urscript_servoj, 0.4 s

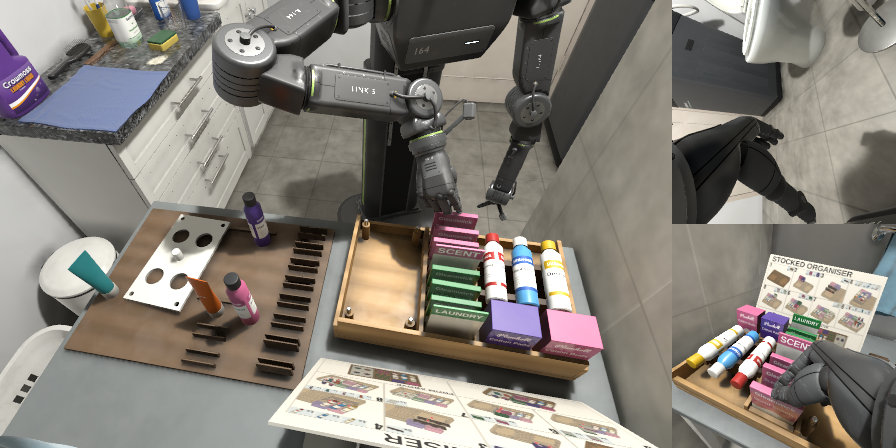R joints 93 52 -113 135 28 -70 136, 465 -114 910, 21 45 -87, 90 -43 0, 0, tips 13 33 105, 15 42 105, 5 37 60, -8 34 54, -18 33 49. L joints 14 14 -107 22 65 -55 136, 83 319 391, -47 -15 -87, 25 -97 3, 81, tips 13 10 103, 18 -89 104, 3 -90 105, -11 -90 102, -24 -88 86. Torso joints 682. Base. Camera 853 -417 1428, -62 12 -78, 24 97 -4
servoj([1.6246, 0.9113, -1.9709, 2.3627, 0.4835, -1.2136, 2.3750]) # right
rq_move(255) # right
set_thumb([0.013, 0.033, 0.105]) # right
set_index([0.015, 0.042, 0.105]) # right
set_middle([0.005, 0.037, 0.060]) # right
set_ring([-0.008, 0.034, 0.054]) # right
set_little([-0.018, 0.033, 0.049]) # right
servoj([0.2371, 0.2446, -1.8691, 0.3883, 1.1319, -0.9515, 2.3820]) # left
rq_move(0) # left
set_thumb([0.013, 0.010, 0.103]) # left
set_index([0.018, -0.089, 0.104]) # left
set_middle([0.003, -0.090, 0.105]) # left
set_ring([-0.011, -0.090, 0.102]) # left
set_little([-0.024, -0.088, 0.086]) # left
set_torso([0.682])
set_base([0.000, 0.000, 0.0000])

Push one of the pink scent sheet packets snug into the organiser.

servoj([1.6029, 0.9075, -1.9766, 2.3461, 0.4582, -1.2019, 2.3784]) # right
set_thumb([0.012, 0.036, 0.103]) # right
set_index([0.015, 0.038, 0.104]) # right
set_ring([-0.008, 0.034, 0.053]) # right
servoj([0.2374, 0.2460, -1.8698, 0.3913, 1.1307, -0.9510, 2.3847]) # left
set_base([0.000, 0.000, -0.0002])
